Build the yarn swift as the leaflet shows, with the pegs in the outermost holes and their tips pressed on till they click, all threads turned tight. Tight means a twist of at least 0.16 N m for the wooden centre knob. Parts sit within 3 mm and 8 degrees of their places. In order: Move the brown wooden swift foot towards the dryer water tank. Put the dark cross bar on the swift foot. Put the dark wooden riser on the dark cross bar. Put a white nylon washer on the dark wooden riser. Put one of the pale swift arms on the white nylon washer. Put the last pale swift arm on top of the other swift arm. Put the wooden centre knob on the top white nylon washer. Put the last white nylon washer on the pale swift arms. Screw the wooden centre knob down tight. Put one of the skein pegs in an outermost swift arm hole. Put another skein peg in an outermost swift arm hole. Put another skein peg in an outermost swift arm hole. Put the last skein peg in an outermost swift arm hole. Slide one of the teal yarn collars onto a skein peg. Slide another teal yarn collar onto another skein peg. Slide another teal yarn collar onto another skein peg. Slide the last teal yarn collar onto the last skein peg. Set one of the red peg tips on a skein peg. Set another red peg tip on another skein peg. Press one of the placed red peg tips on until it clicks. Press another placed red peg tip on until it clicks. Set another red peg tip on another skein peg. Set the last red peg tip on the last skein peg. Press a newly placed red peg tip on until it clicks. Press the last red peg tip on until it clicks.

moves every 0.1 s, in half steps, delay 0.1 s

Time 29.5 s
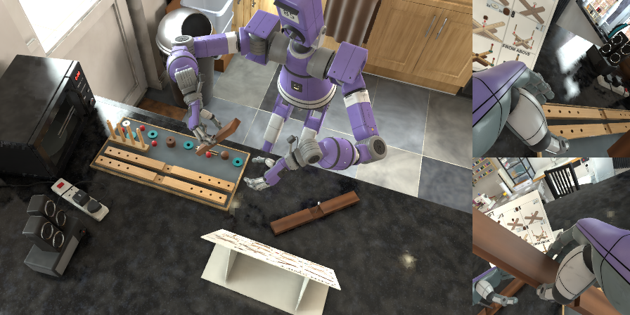C555 R486769460579550465452515413038t515521624i524575625m506575625r490543555e448766568 L516794440420542543536476590064t515493624i521414626m504414625r487413622e629797464

R519510492489508464500e501522514 L490490534515504534500e516530525
R517510490490508465500 L492492530515502531500
R519510492490508465500 L494492529514502529500
R519510492490508465500 L494496522511502522500
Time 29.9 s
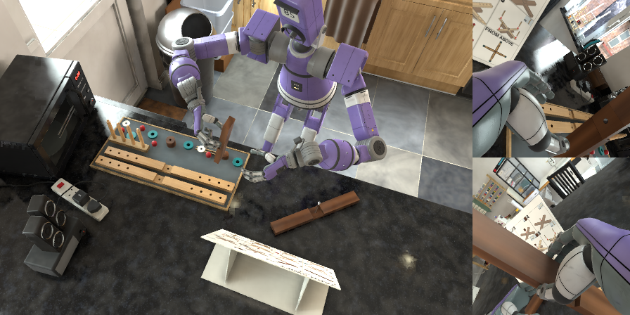C555 R490770457587524457452521415038t515521624i524575625m506575625r490543555e448772571 L514790447414517548543476587064t515493624i521414626m504414625r487413622e632804470

R519508492489506468500 L496494515508502514500
R514506492492504479500 L497496507503500508500
R509506496497504485500
R504502499499502491500
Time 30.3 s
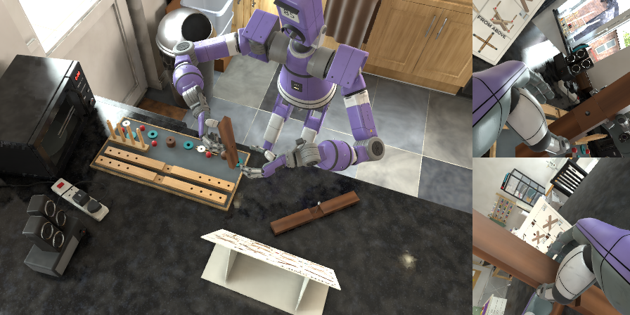C555 R494771456588503452453525415038t515521624i524575625m506575625r490543555e449778572 L513789450413506549546477586064t515493624i521414626m504414625r487413622e632808473

hold
hold
hold
L492502506501500502500
